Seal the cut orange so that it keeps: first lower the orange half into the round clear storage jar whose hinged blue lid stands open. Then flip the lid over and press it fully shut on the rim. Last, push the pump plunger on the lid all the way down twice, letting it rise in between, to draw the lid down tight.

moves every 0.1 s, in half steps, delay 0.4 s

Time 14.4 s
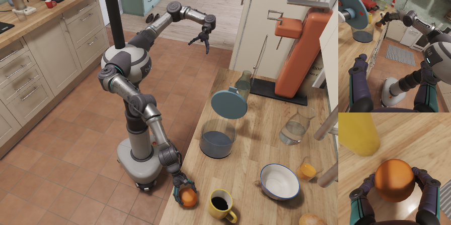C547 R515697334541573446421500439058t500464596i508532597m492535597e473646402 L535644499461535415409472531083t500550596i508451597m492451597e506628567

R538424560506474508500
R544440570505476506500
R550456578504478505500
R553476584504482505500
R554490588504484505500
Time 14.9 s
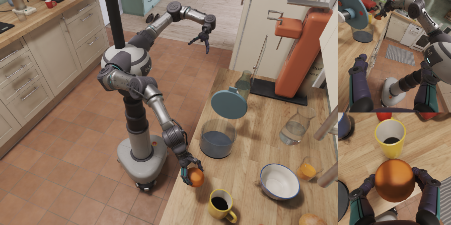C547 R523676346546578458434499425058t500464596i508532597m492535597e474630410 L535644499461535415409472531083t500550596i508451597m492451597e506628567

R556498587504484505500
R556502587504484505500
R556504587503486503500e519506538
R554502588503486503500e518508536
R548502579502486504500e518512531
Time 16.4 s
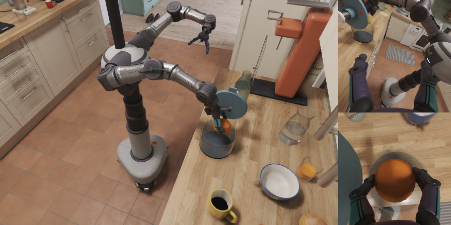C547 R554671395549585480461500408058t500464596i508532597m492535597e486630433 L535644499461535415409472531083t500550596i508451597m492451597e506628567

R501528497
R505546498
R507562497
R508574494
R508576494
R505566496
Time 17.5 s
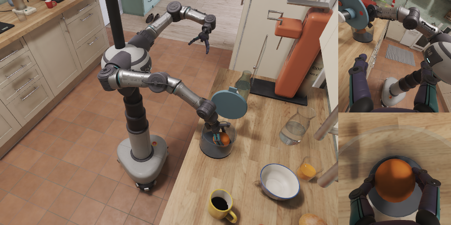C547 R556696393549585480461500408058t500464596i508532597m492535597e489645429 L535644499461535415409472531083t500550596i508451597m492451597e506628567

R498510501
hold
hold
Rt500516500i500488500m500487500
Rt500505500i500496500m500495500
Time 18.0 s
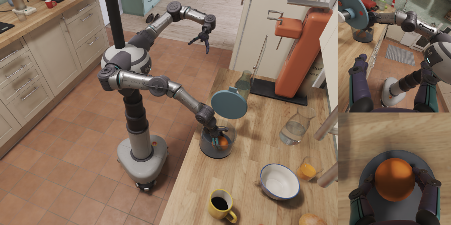C547 R556701394549585479461500408058t500464596i508532596m492535597e489648429 L535644499461535415409473531083t500550596i508451597m492451597e506628567

Rt500499500i500501500m500501500
hold
Ri500501500m500501500
Rt500500501
Rt500498500i500502500m500502500
Rt500494499i500507500m500507500
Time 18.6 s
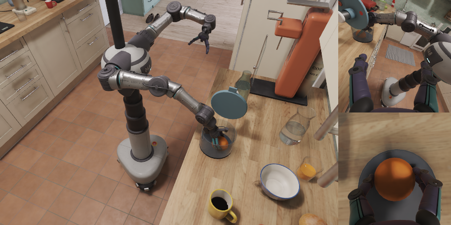C547 R556701394549585479461500408063t500462596i508535596m492538597e489648429 L535644499461535415409472531083t500550596i508451597m492451597e506628567

Rt500491499i500512500m500510500
Rt500494500i500509501m500507500
Ri500504500m500502500
Rm500499500
Rt500501500i500499500
Rm500499500
hold
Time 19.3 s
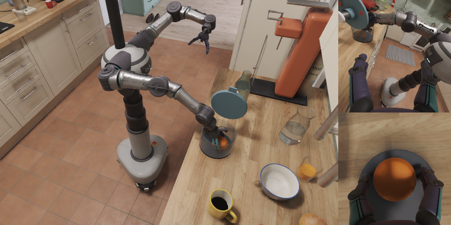C547 R556701394549585480461500408081t500454596i508546597m492546597e489648429 L535644499461535415409472531083t500550596i508451597m492451597e506628567

hold
R498484501t500503500i500496500m500497500
R497464499t500507500i500492500m500494500
R492442501t500510500i500490500m500491500
R485424505t500510500i500489500m500490500
R477410508502500499500t500508500i500495500m500491500
R472406510505502498500i500495500m500496500
R465406520515504493500t500501500i500499500m500500499
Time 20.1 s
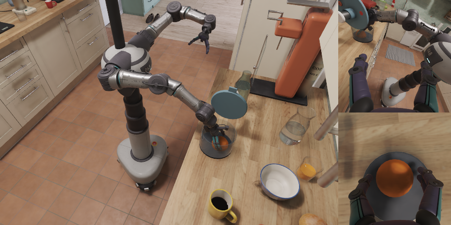C547 R555694394549585480461500408067t500461596i508538597m492539597e489642430 L535644499461535415409472531083t500550596i508451597m492451597e506628567

R458408528522508490500t500503501i500491500m500494500
R452412535527512488500t500496500i500498500m500499500e446414517
R452416539531512486500t500499500m500499500
R450418540533512485500t500501499
R456422544531512486500
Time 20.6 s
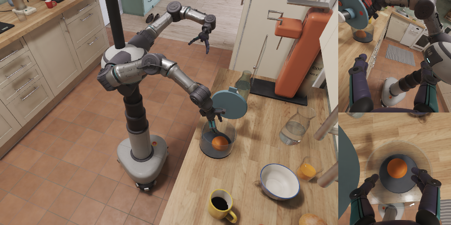C547 R547670398552584486458511410052t500468596i508531597m492532597e482620437 L535644499461535415409472531083t500550596i508451597m492451597e507628567

R481442556524510489500i500501500
R509466570516506493500
R532492567e504502529
R542512551e516512506
R539524509e523518477
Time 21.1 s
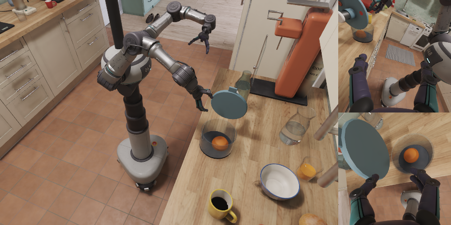C547 R536650410562579502452539421050t500469596i508530597m492531597e467604443 L535644499461535415409473531083t500550596i508451597m492451597e507628567

R525530467
R503524442
R481514432
R469514431
R465520432
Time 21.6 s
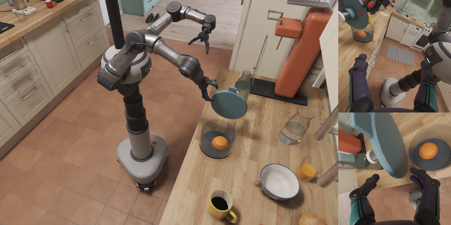C547 R545653417563578504452543423050t500469596i508530597m492531597e471607442 L535644499461535415409472531083t500550596i508451597m492451597e506628567

R467530436
R469538439t500502501
R472546447
R477552453
R482550464t500501500
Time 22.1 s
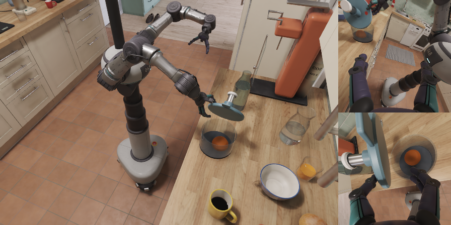C547 R538658400563578504452543423051t500468596i508530597m492531597e469608429 L535644499461535415409472531083t500550596i508451597m492451597e506628567

R486548473
R489546481t500499499
R491544484t500499500
R495540489
R498534495
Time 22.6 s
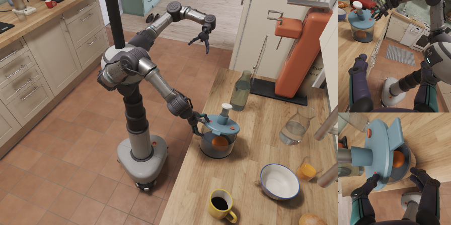C547 R533671388563578504452543423049t500470596i508530597m492531597e467612418 L535644499461535415409472531083t500550596i508451597m492451597e506628567

R499526498
R500520500
R500512500
Rt500503500
R503508501t500505500
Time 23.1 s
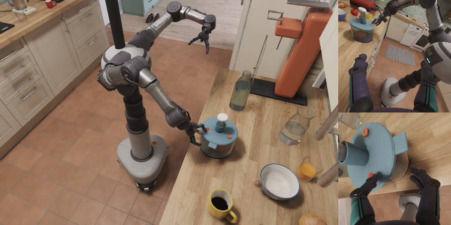C547 R531681386563578504452543423051t500468596i508530597m492531597e468617413 L535644499461535415409472531083t500550596i508451597m492451597e506628567

Rt500506500
R501508502499500503500t500507501
hold
R501504502t500508501
R503494501t500509501
R503476501t500509501
R501452502t500508500
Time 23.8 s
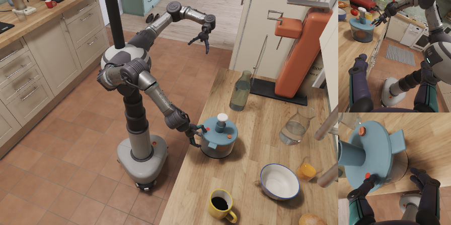C547 R531682385564577504452544424054t500465595i508530597m492531597e468618412 L535644499461535415409473531083t500550596i508451597m492451597e506628567

R499430503t500501500
R501412502t500496500
R507406501t500495500
R532416508
R557436514
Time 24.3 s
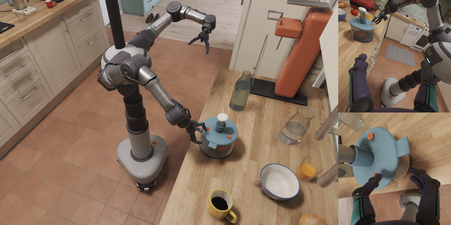C547 R532673386563578504452543424045t500474596i508530597m492531597e467614417 L535644499461535415409472531083t500550596i508451597m492451597e506628567

R569472517
R566506516
R542534510
R515550504
R501554502
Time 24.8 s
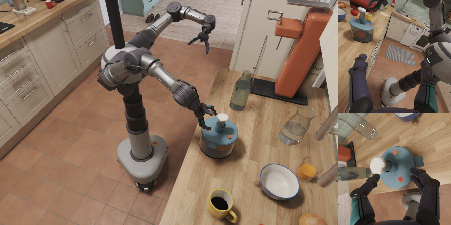C547 R542655388563578504452543423050t500469596i508530597m492531597e473615423 L535644499461535415409472531083t500550596i508451597m492451597e506628567

R498550501
R500546500
R500538500
R501524502t500503500
R501516502
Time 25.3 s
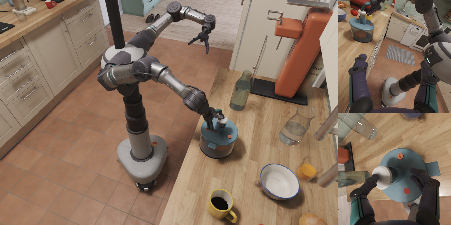C547 R547666390563577504452543424051t500467596i508530597m492531597e477622422 L535644499461535415409473531083t500550596i508451597m492451597e506628567

Rt500507501
Rt500508501
R502510504t500509501
R502498504t500510501 L502500499
R502484504t500511501
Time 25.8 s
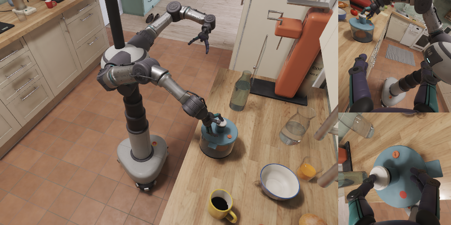C547 R547669389564577504452544424055t500464595i508530597m492531597e477623421 L535644499461535415409473531083t500550596i508451597m492451597e506628567

R501464502t500510501
R500454500t500510501
R500458500
R499472498
R499498498t500504500
R499522498t500496499
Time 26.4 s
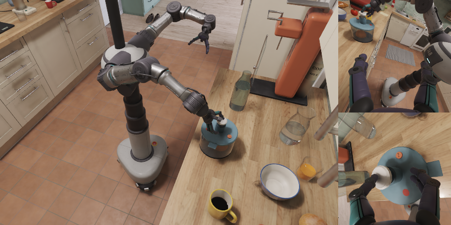C547 R547663390563577505452544424050t500469596i508530597m492531597e477621422 L535644499461535415409473531083t500550596i508451597m492451597e506628567

R498540501t500494499
R498550501t500494499
R501546502t500496500
R501540502
R501526502
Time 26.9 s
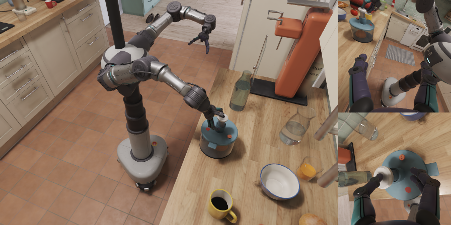C547 R547662390563578504452543424046t500473596i508530597m492531597e477621422 L535644499461535415409472531083t500550596i508451597m492451597e507628567

Rt500502501
R503512503t500505501
Rt500507502
R503510503t500506502i500503500m500502500
R503496503t500502502i500506500m500506500
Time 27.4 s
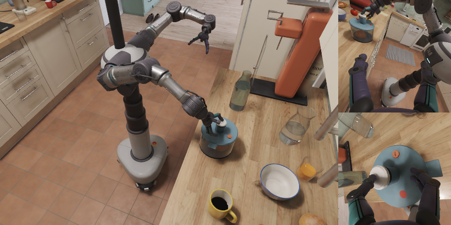C547 R547669389564577504452544424056t500463595i508530597m492531597e478622421 L535644499461536415409473531083t500550596i508451597m492451597e507628567

R503478503t500498502i500509500m500509500
R502452504t500493501i500511500m500511500
R496432502t500492500i500511500m500511500
R475422498t500491500i500511500m500510500
R450422496t500493499e458444508
R434432494i500503500m500503500
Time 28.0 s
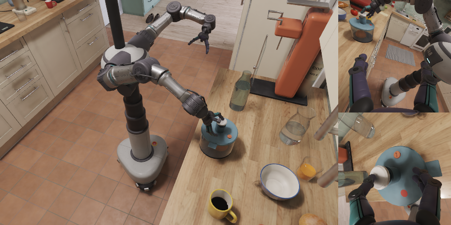C547 R547665389564577505452544424064t500461597i508537597m492537597e477621422 L535644499461535415409473531083t500550596i508451597m492451597e506628567

R434446494
R448462497
R466476498
R484488498
hold
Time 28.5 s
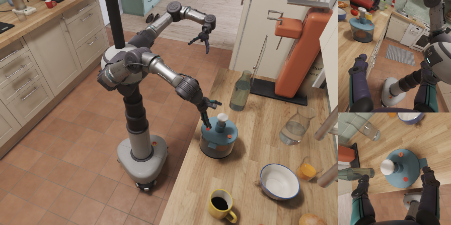C547 R536646389563578504452543424083t500451596i508550597m492549597e467608425 L535644499461535415409472531083t500550596i508451597m492451597e507628567

hold
hold
hold
hold
hold
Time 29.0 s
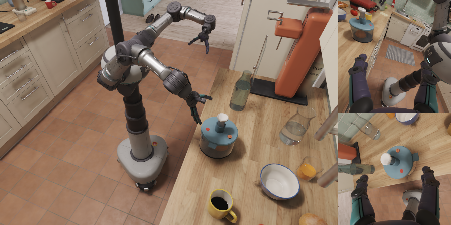C547 R530642388563578504452543424083t500450596i508549597m492549597e464605425 L535644499461535415409472531083t500550596i508451597m492451597e507628567

hold
hold
hold
hold
hold
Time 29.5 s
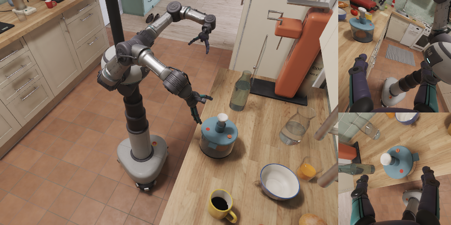C547 R530642388563578504452543424083t500450596i508549597m492549597e464605425 L535644499461535415409472531083t500550596i508451597m492451597e507628567

hold
hold
hold
hold
hold
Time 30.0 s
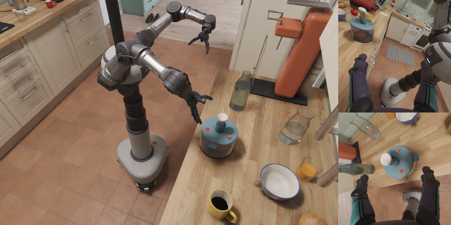C547 R530642388563578504452543424083t500450596i508549597m492549597e464605425 L535644499461535415409472531083t500550596i508451597m492451597e507628567

done
